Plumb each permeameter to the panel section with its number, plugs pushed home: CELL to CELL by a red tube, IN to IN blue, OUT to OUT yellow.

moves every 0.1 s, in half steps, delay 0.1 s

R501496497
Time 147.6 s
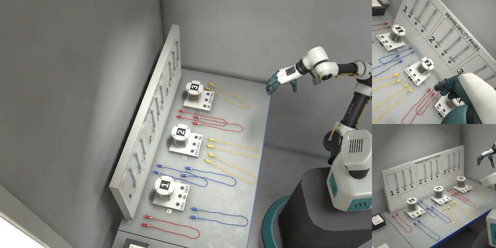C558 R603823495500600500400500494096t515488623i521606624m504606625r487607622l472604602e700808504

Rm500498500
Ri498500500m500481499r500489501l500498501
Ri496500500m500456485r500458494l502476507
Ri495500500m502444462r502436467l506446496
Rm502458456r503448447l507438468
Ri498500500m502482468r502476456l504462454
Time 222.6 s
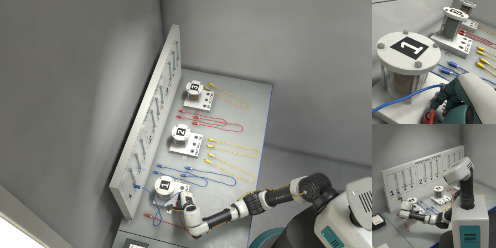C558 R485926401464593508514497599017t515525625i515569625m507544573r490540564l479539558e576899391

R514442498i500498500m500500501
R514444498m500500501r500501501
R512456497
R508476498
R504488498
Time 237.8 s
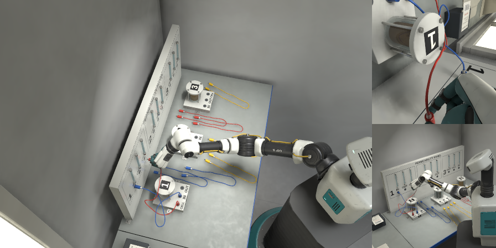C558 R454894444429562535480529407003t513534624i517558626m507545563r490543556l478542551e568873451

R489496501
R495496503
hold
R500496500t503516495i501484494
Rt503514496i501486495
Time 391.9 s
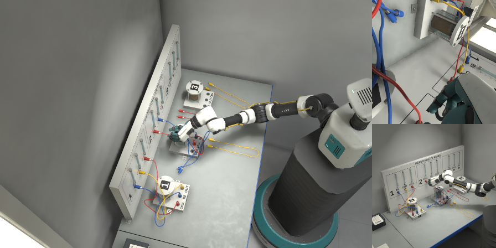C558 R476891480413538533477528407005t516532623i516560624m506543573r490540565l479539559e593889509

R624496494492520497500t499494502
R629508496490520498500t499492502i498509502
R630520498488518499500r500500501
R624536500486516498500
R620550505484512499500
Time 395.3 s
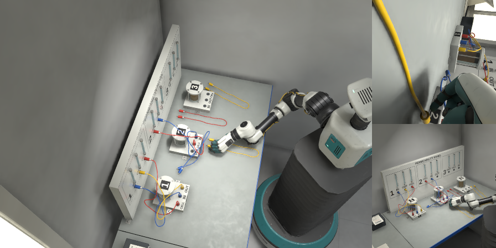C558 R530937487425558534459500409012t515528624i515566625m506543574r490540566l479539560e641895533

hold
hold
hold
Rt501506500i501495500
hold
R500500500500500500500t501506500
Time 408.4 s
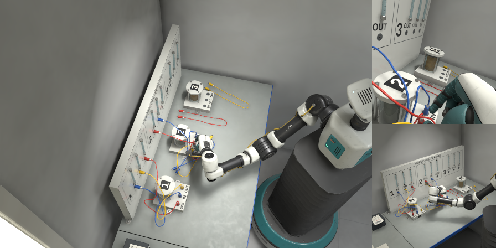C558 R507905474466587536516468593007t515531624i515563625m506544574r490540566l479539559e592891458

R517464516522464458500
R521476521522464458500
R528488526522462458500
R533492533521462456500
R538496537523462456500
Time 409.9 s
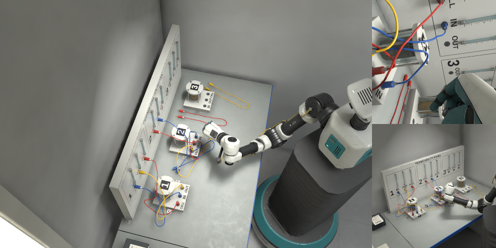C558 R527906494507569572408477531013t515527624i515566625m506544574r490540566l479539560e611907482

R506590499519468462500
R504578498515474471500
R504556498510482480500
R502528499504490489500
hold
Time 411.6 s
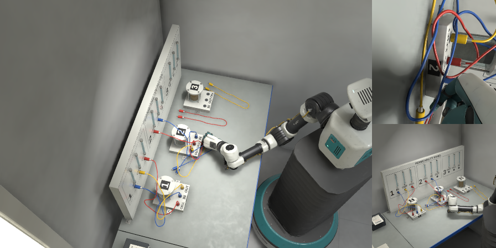C558 R528935499507557582400500508013t515527624i515566625m506544574r490540566l479539560e622910488

R502514499498502501500
R502508499
hold
hold
Rt501505500i501495500
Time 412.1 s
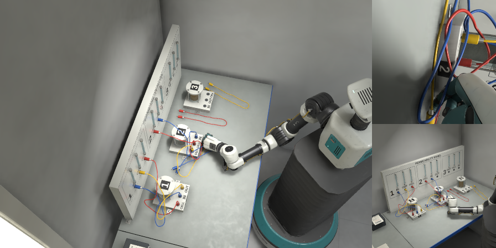C558 R528939499507558581400500509013t514527624i515566625m506544574r490540566l479539560e622911488

hold
Rt501505500
Rt501504500i501493500
Rt500504500
Rt500504500i500493499
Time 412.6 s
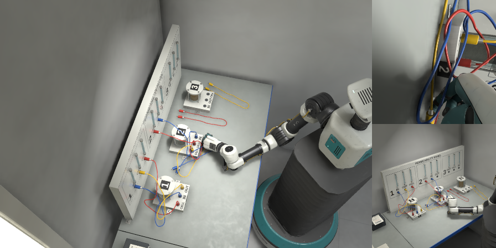C558 R528939499507558581400499509006t515532624i515562626m506544574r490540566l479539560e622911488

Rt500505499i501491498
Rt502516495i503480493m500500498r500500498l500500498
Rt503526489i505471487m500500497r500500497l501500497
Rt504529487i506469485m500500497
Rt504528488m500500497r500500497l501501497
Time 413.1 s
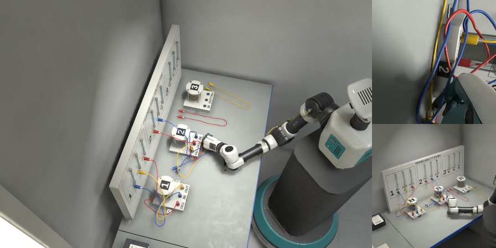C558 R528939499507558581400499509001t514535624i516559626m506544572r490540564l479539557e622911488

Rm500500497r500500497
Rm500500497l500500498
Rm500500497r500500497l500500498
hold
Rt505528488m500500497r500501497l500501498
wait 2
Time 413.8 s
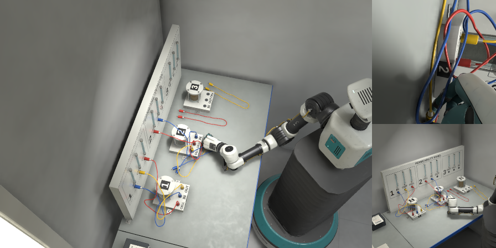C558 R528939499507558581400499509001t513535624i516559626m506544566r490541558l479540553e622911488

R504490498m500500497r499501498l500501498
R502478499
R498454501501498497500t505525490i505473488m500501498
R495430503502494495500t504517494i503481493m500501499r500502499l500501499
R485404505500488487500t503513496i502485495
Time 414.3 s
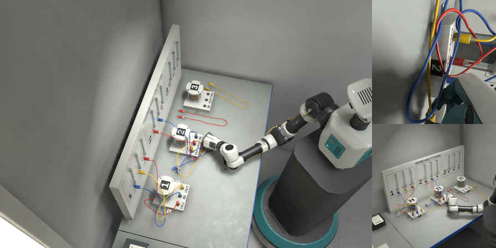C558 R528934499507557582400501508002t513535624i516558626m507545563r490542556l478541551e622910488

R477386507501480479500
R466374512500474473500
R462370514502468468500
R455368517501462466500
R453372518501456466500t503518494i503482493
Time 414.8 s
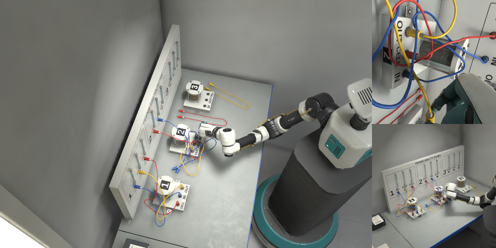C558 R520907502502556583403520489003t513534625i516558626m507545562r490543555l478542550e610905494

R450378520502450468500t504521493i504479492
R448390521502446468500t504523491i504477490
R447408523504444471500t504526490i504474489
R447426523502442477500t506528488i501473486
R447448523502440481500t508529488i502472486
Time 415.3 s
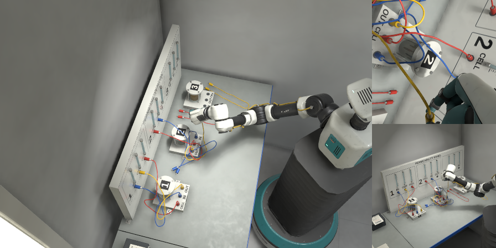C558 R506882507481556581424544452001t510535624i518557626m507545562r490543555l478542550e591888505

R448468525501438484500t510529488
R446492526504436489500
R446512526504436494500
R446538526502436499500
R446554526502438504500
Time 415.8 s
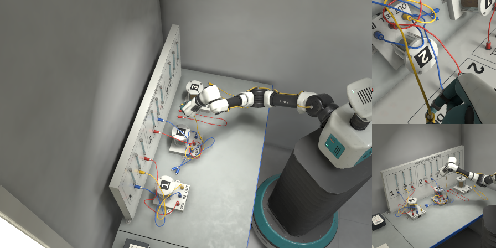C558 R492878513450557565462553424002t511534624i517557626m507545562r490543555l478542550e588873522

R447570528502444508500
R446572526503452510500t510530487
R449558522502468508500
R450540515500480504500
R460518510
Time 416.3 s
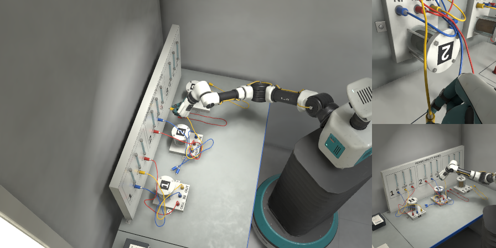C558 R478893518426553542490553416001t511534624i517557626m507545562r490543555l478542550e590870529

R473506504
Rt510523491i503479491
R498496501501500502500t510515495i501487495
hold
Rt504516495
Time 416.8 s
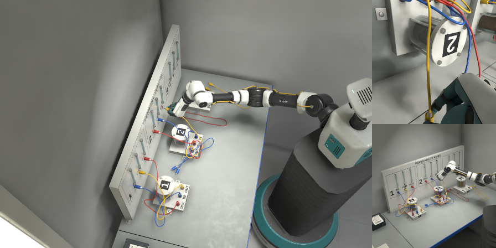C558 R472895519425553540492553415003t517533625i516558626m507545562r490543555l478542550e586871522

Rt500516495
hold
R504494498502498499500
R502494499509494496500
R499494498517490490500t499515495
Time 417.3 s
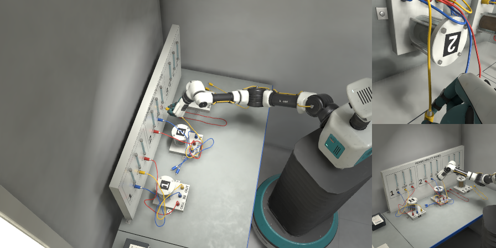C558 R472895519425552540493553416003t518533625i516558626m507545562r490543555l478542550e586871521

R496494497522488485500
R498492496523486484500
R499492498523486484500
R499492498523488487500
R496494500515492490500
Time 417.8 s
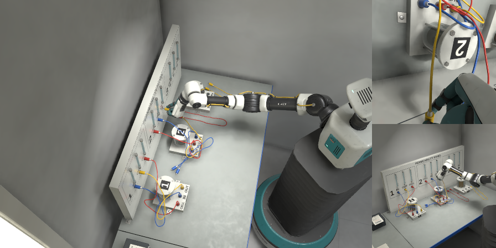C558 R471895519427554541508567427003t516534625i516558626m507545562r490543555l478542550e579870511

R496494500
R496494502t500515495i503485495
R498496501
R498496501
Rt499516495i502483494
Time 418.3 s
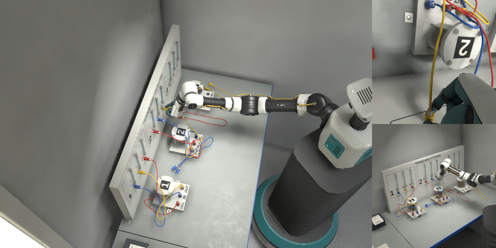C558 R470894519427554542512570430003t515534624i517559626m507545562r490543555l478542550e575867506

R497496499t500518493i503480492
R496496500t500521492i503477490
Rt501524491i503475489
R496496502t502525490i501472487
R494496501t503528488i504470485
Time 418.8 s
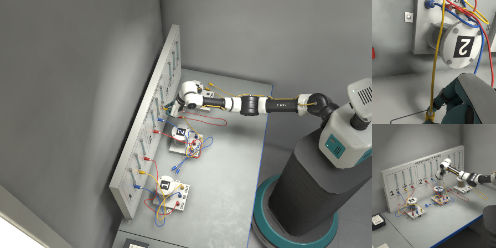C558 R469894519427554542513570430002t514535624i516558626m507545562r490543555l478542550e575867504

R490496503
R490496503
R488496503
R486496502
R486498502
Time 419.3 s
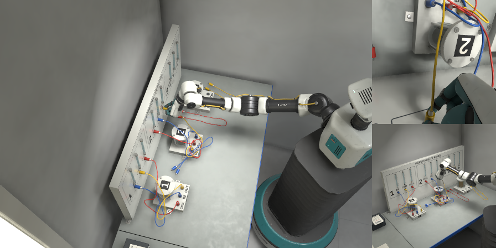C558 R468893520427554542512571430001t515535624i516558626m507545562r490543555l478542550e574866504

R493498499
R495498498
R495498498
hold
hold
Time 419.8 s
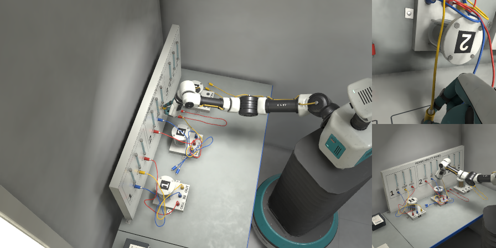C558 R467894520427554542512571430001t515535624i516558626m507545562r490543555l478542550e572864502

hold
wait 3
Rt500527488
R496500500501502502500
R495502498502508508500
R495504498502512514500
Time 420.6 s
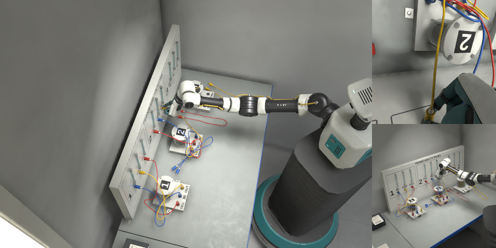C558 R467894520427554542512571430001t515536624i516558626m507545562r490543555l478542550e572864502

R493504499502510514500
R491502500
hold
hold
R498500501t500521492i504476490
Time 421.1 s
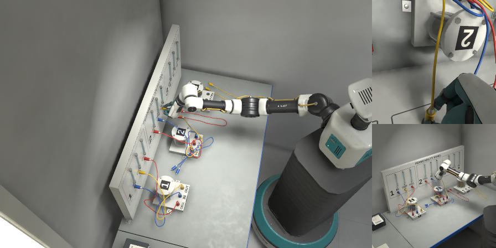C558 R467894520427548548503572431001t515536624i516558626m507545562r490543555l478542550e575868503

R504500500t500507498i501492498
R509500500501500506500t500499500i500501500
R516500497502500513500t500497500i500503500
R524500495502498519500t500495500i500504500
R531498494503498525500t501489500i500511499m500499505r500498504l500498503
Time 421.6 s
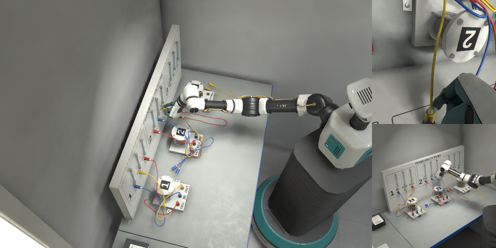C558 R468895520425545548500573431005t514533624i516561627m507545562r490543555l478542550e578871507

R531498494503498530500t501491500i499509499m500499504l501497504
R526500494503498530500t500495500i499505499m500499508r500498507l500498504
R517498494502498519500m500500506r500500504l501498504
Rt500501500i500499500m500500503r500500503l501499505
Rm500500502r500500502l501500504
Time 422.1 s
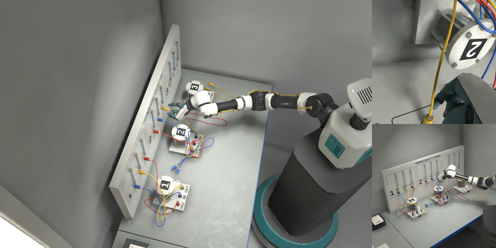C558 R473895519417528548486573433018t515524624i515570625m507544570r490541562l478539555e591878521

R502498499m500500502r500500502
Rr500500502
Rt500501500i500498500m500500502r500499502l500500501
R502500499t501505499i501493498m499500500r500499500l500500499
R501500497t500509500i500489500m499500501r500499501l500500501
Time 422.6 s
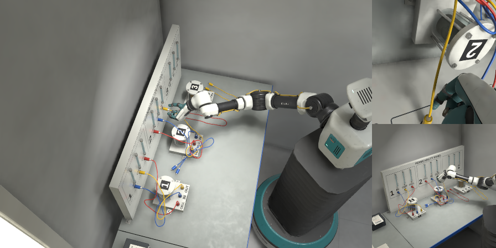C558 R473895519417528548486573433017t515525624i515569625m507544573r490541565l479539559e591878521

Rt500510500i500490500
Rt500506501i500495501m500500501
Rt500503500i500497499l500500499
Rt500502500i500498500l501500500
Rt500502499i500496499
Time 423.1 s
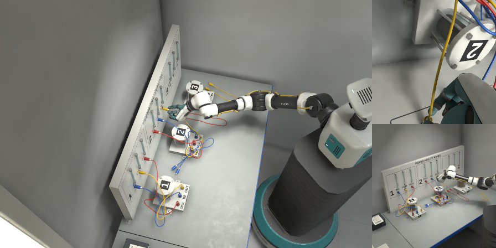C558 R473895518417528548486573433001t515535624i516558625m506544574r490540566l478539559e591879521

Rt500505498i501493498m500500498r500501498l500500498
Rt500501500i500499500m500500501r500501500l499500500
R503494501t501504499i501496499m500500499r500500499l500500499
R499492503t501507498i501494498m500500497r500500497l501500497
R495490504r500500497l501501497
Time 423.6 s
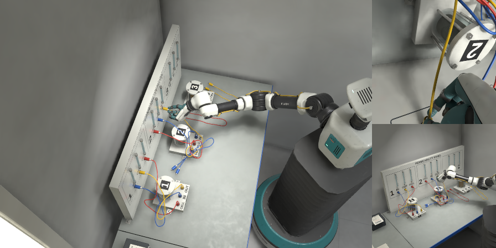C558 R473895519417528548486573433000t515537624i516555625m506544573r490540565l478539559e591879521

R493492503m500500497r500500497
R490492503i501494498m500500497r500500497l501501498
R488494503m500500497l500500498
R487494504m500500497r500500497l500500498
R485494505m500500497r500501497l500500498
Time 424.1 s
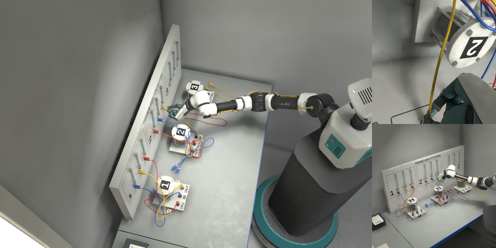C558 R472895519417528548486573433000t517538623i517555625m506544568r490540560l479540554e590878519

R482494504
R478494506m500500497r500501498l500501498
R478494506
hold
Rm500501498r499501499l500501499
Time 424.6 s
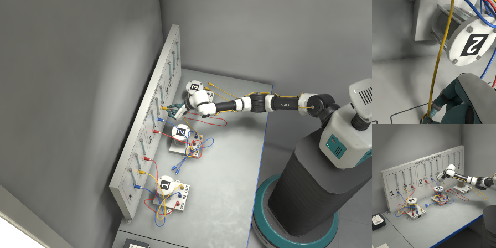C558 R470894519417528548487573433000t517538623i517555625m506544564r490541557l478541552e588878517

hold
hold
hold
R489496505i500495498m500500501r500501500
R494496505t498500500i499501500m500498503r500500502l500499501
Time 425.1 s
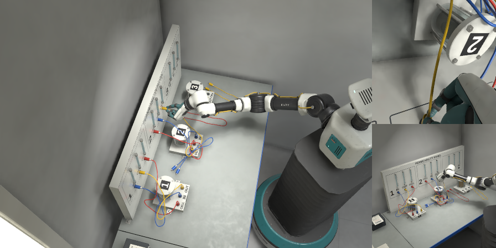C558 R470894519417528548487573433000t517538623i517555625m506545563r490542556l478542551e588878517

R502494504t498492501i499509501m500498508r500498507l501499504
R513492498t498488501i499512501m500499510r500498505l501498508
R530490488t499487501i499513501l501498507
R550488478t500493500m500501504r500500502
R555484476t500498500i499503500r500500502
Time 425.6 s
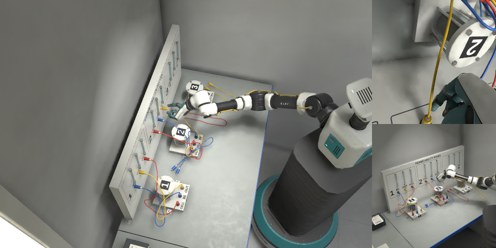C558 R473894518417528548486573433014t515526624i515567625m506543573r490541562l479539558e590878521

R544486481i500499500m500500501r500500502
R525492488r500500502
Ri500499500r500500502
Rr500500502
hold
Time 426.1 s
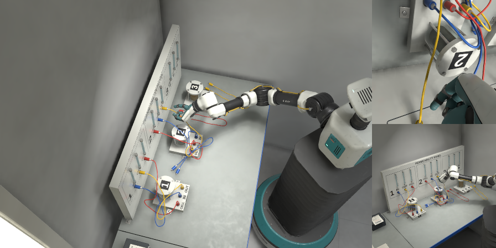C558 R480892515417528548486573433015t515525624i515568626m506544574r490540565l479539559e596877528

hold
R508486498t500503499i500496499
R513474498499500503500t501512498i502487497m500500498r500500498l500500498
R521458497t501505499i501494499m500500499r500500499l501500500
R524450495t501513496i502487496m500500497r500500498l500500498
